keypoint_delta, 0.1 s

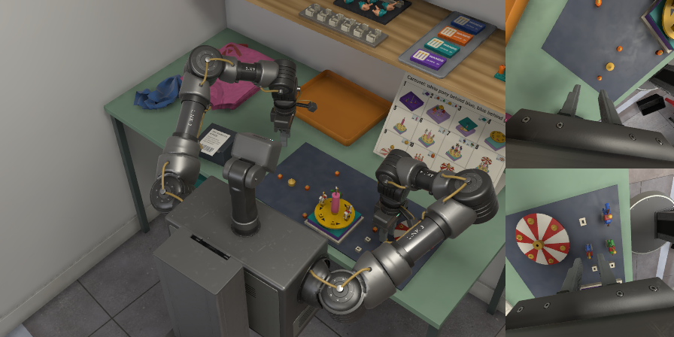R 321 1478 1167, 0 100 0, -67 0 -74, 28. L 39 1408 1518, 0 100 0, -26 0 -97, 34. Base. Camera 1566, -3 71 70, 100 5 0

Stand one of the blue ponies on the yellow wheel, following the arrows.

R501506500 L500500500 B500500500
